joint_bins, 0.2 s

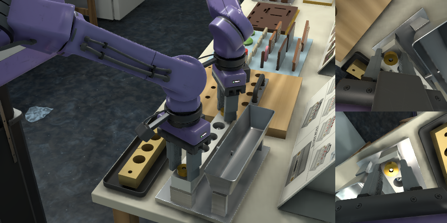R joints 114 -9 42 71 119 66 135, 527 41 104, 0 0 -100, -99 16 0, 37. L joints 126 41 31 102 96 64 -111, 503 268 102, 0 0 -100, 73 -69 0, 37. Torso joints 817. Base. Camera 901 -549 724, -47 68 -57, 83 55 -3

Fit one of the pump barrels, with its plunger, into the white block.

130 128 129 128 128 130 127 101 130 129 128 128 129 130 126 101 128 128 128 128
